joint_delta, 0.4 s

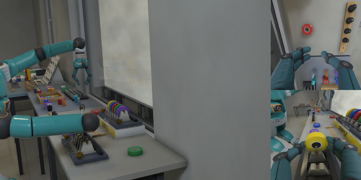R joints 65 71 -33 71 146 -92 -3, 511 -255 89, -22 92 -32, 98 22 -3, 52, tips 0 -35 145, 12 34 146, -12 35 146. L joints 119 84 -72 92 -77 100 -134, 539 330 192, -1 1 -100, -99 -16 0, 28, tips 0 23 145, 12 -22 147, -12 -22 147. Torso joints 342. Base. Camera 560 -1620 487, 15 97 -18, 99 -16 -6

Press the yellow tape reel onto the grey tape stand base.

R496492498491494499490485t500525493i500481495m500480496 L500500500500500500500499t500500499i500500500m500500500 B500500500
